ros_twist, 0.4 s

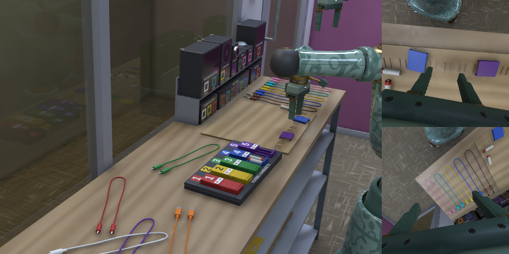R 479 -185 1110, 0 0 -100, 19 98 0, 110. L 386 197 860, -1 1 -100, -7 100 1, 54. Base. Camera -379 1810 1555, 56 -73 -40, -78 -62 4

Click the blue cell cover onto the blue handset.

right_twist: {linear: {x: 0.000, y: 0.000, z: 0.000}, angular: {x: 0.00, y: 0.00, z: 0.00}}
right_gripper: {position: 0.110}
left_twist: {linear: {x: 0.012, y: -0.147, z: -0.035}, angular: {x: 0.00, y: 0.00, z: -0.04}}
left_gripper: {position: 0.054}
cmd_vel: {linear: {x: 0.000, y: 0.000}, angular: {z: 0.000}}
